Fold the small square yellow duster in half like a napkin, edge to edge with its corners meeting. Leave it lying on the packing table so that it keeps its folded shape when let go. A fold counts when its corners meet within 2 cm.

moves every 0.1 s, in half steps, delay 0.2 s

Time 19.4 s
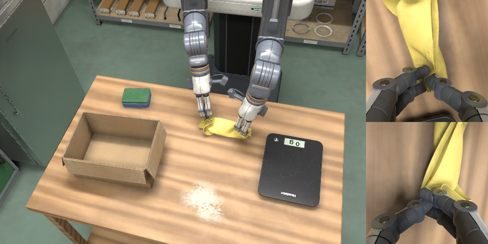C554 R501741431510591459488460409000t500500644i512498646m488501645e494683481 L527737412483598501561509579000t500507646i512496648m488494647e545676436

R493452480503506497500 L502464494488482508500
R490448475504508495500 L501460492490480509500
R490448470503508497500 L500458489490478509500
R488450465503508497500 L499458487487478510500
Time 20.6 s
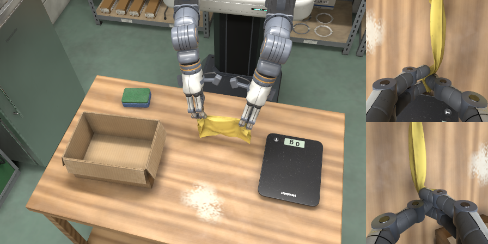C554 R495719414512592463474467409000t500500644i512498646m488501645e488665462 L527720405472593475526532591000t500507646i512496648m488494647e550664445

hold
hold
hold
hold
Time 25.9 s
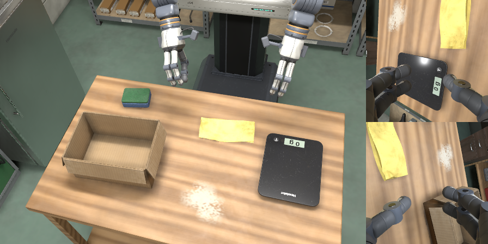C554 R482700435513573432467439428040t500471645i512528647m488528647e479661500 L550701420470582451515555582041t500530645i512472646m488472646e570656475

hold
hold
hold
hold
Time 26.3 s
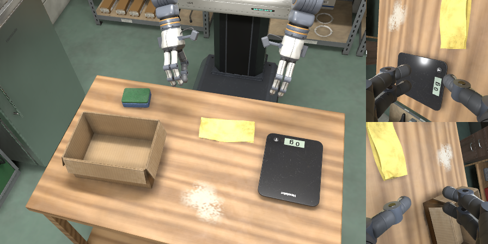C554 R482700434513573432467439428040t500471645i512528647m488528647e479661500 L550701420470582451516555582041t500530645i512472646m488472646e570656475

hold
hold
hold
hold
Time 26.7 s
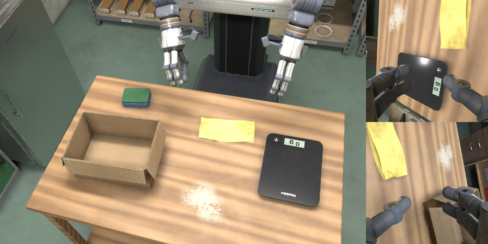C554 R482700434513573432467439428040t500471645i512528647m488528647e479661500 L550701420470582451516555582041t500530645i512472646m488472646e570656475

hold
hold
hold
hold
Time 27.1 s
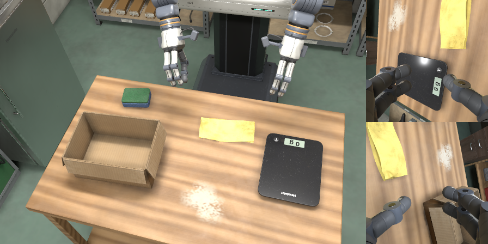C554 R482700434513573432467439428040t500471645i512528647m488528647e479661500 L550701420470582451516555582041t500530645i512472646m488472646e570656475

done
